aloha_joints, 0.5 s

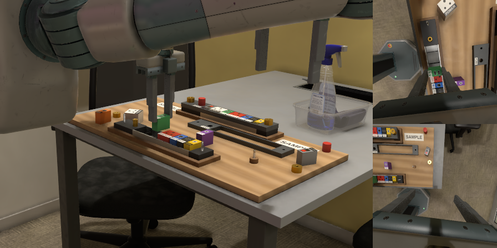R joints 113 59 -92 120 -71 99 -117, 483 -310 289, 0 0 -100, 0 -100 0, 128. L joints 87 30 -92 126 86 -88 14, 454 85 100, 0 0 -100, 99 12 0, 44. Torso joints 626. Camera -299 -988 497, 59 75 -30, 79 -61 2
[1.527, 0.518, -1.613, 2.208, 1.498, -1.542, 0.236, 0.34, 1.972, 1.027, -1.611, 2.102, -1.238, 1.724, -2.044, 1.00, 0.626]

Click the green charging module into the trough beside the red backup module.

[1.510, 0.526, -1.626, 2.211, 1.473, -1.534, 0.233, 0.26, 1.972, 1.027, -1.611, 2.102, -1.238, 1.724, -2.044, 1.00, 0.626]
